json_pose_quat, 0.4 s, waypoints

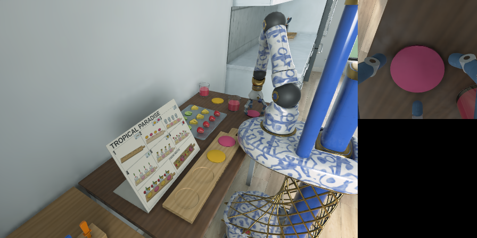R 245 -302 30, 0 0 -100, 100 0 0, 99, tips 0 -58 147, 50 29 147, -50 29 146. Base. Camera 2 929 691, 48 -71 -52, -84 -54 -4
{"arm": {"position": [0.245, -0.302, 0.030], "rotation": [0.002, -0.707, -0.707, 0.001], "gripper": 0.099, "thumb": [0.000, -0.058, 0.147], "index": [0.050, 0.029, 0.147], "middle": [-0.050, 0.029, 0.146]}, "base": [0.000, 0.000, 0.000]}

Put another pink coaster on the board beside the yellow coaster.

{"arm": {"position": [0.245, -0.303, 0.013], "rotation": [0.000, -0.708, -0.706, 0.001]}}
